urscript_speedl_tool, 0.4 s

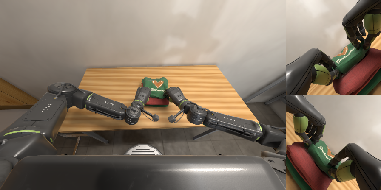R 142 492 340, -18 83 53, -37 -56 75, 2, tips 13 35 124, 22 51 126, 10 54 129, -13 48 122, -28 49 109. L 31 495 347, 16 82 55, -31 57 -76, 0, tips 19 -45 122, 19 -61 126, 4 -54 126, -13 -50 122, -27 -52 109. Base. Head 0 55. Camera 596, 0 82 57, 100 0 0

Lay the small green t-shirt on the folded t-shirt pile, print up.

speedl(in_tool([0.014, -0.017, 0.002, 0.01, 0.00, -0.03]), a=5) # right
rq_move(255) # right
set_thumb([0.000, 0.000, 0.000]) # right
set_index([0.000, 0.000, 0.000]) # right
set_middle([0.000, 0.000, 0.000]) # right
set_ring([0.000, 0.000, 0.000]) # right
set_little([0.000, 0.000, 0.000]) # right
speedl(in_tool([0.000, 0.024, -0.006, 0.00, -0.02, -0.03]), a=5) # left
rq_move(255) # left
set_thumb([0.000, 0.000, 0.000]) # left
set_index([0.000, 0.000, 0.000]) # left
set_middle([0.000, 0.000, 0.000]) # left
set_ring([0.000, 0.000, 0.000]) # left
set_little([0.000, 0.000, 0.000]) # left
set_base([0.000, 0.000, 0.000])
set_head([0.00, 0.00])
